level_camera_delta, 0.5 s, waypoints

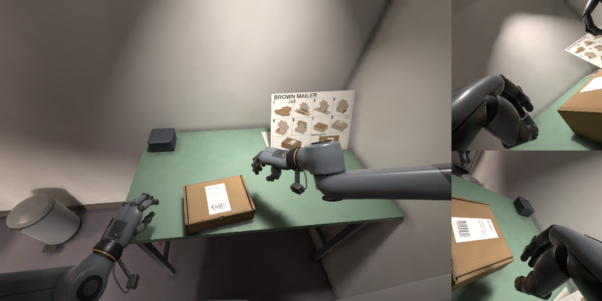R 128 468 361, -5 99 16, -74 -15 66, 26, tips 17 25 124, 25 68 124, 6 68 124, -15 69 121. L -234 518 260, 18 69 70, -16 73 -67, 22, tips 17 -27 123, 25 -67 125, 6 -66 124, -13 -40 67. Base. Head -1 45. Camera 652, 0 70 71, 100 0 0

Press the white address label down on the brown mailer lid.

R499500500500500499499t500501500i500500501m500500500r500500500 L501499498500500500501i500499500m500501500r500500500 B500500500
